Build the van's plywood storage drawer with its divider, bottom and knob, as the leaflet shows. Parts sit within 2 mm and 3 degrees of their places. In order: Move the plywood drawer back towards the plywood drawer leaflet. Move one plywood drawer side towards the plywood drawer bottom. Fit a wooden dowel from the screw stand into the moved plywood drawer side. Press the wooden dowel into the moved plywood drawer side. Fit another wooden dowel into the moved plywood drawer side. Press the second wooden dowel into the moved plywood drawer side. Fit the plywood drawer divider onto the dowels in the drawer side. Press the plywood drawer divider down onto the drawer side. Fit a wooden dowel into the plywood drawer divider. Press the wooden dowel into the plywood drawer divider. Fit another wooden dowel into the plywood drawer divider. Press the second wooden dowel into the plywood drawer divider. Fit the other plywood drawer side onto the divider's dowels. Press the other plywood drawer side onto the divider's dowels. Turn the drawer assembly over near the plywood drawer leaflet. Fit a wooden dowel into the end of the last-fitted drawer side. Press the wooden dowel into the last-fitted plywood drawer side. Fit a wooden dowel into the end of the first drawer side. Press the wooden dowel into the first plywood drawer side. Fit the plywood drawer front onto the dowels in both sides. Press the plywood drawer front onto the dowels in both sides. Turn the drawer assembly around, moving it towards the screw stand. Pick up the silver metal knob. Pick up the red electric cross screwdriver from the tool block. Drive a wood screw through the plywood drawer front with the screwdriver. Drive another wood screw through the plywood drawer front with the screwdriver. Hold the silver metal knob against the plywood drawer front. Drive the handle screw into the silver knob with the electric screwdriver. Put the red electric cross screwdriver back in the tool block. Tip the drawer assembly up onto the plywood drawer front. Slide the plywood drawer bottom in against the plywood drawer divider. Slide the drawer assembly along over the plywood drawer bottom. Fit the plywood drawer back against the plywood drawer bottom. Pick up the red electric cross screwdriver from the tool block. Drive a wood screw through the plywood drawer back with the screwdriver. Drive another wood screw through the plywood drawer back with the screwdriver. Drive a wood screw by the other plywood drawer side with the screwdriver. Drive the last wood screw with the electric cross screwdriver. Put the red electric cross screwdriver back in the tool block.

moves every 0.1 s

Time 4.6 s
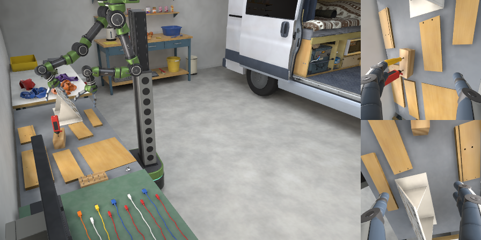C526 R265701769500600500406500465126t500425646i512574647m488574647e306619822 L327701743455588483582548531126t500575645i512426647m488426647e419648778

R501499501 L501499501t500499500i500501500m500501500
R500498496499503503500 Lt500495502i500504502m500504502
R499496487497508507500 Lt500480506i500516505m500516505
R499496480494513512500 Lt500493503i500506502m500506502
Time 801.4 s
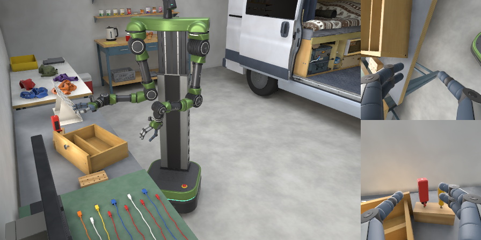C526 R321701710412505453453499588072t500455645i512544647m488544646e446694773 L445739674441578477556559558069t500544646i512458647m488457647e527695739

R503498502
L501499501
hold
hold
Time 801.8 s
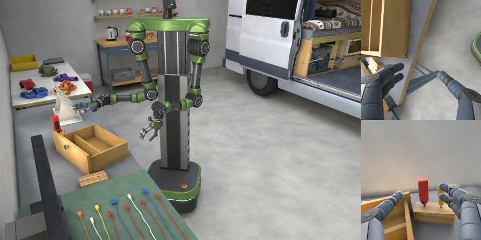C526 R322701710412505453453499588072t500455645i512544647m488544646e446694773 L445739674441578477556559558069t500544646i512458647m488457647e528695739

hold
hold
hold
hold
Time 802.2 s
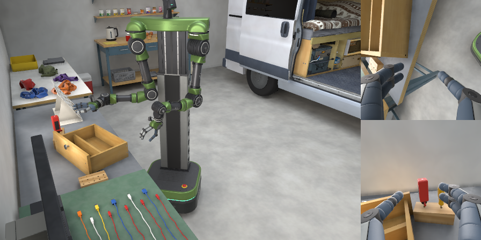C526 R322701710412505453453499588072t500455645i512544647m488544646e446694773 L445739674441578477556559558069t500544646i512458647m488457647e528695739

done
